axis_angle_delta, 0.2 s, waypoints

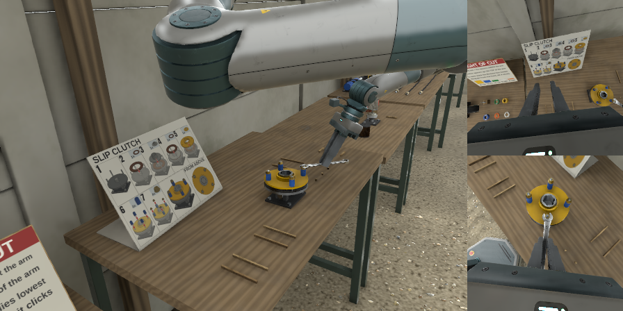R 525 -202 120, 33 32 -89, 70 -71 0, 13. L 674 264 467, 48 1 -88, 2 -100 0, 28. Base. Camera 97 856 628, 57 -73 -39, -80 -60 -5

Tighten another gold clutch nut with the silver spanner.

right position: -0.7 0.7 0.0; rotation: 0.00 0.01 -1.00 7.5; gripper: 0.0
left position: 0.0 -0.1 0.0
base: 0.0 0.0 0.0
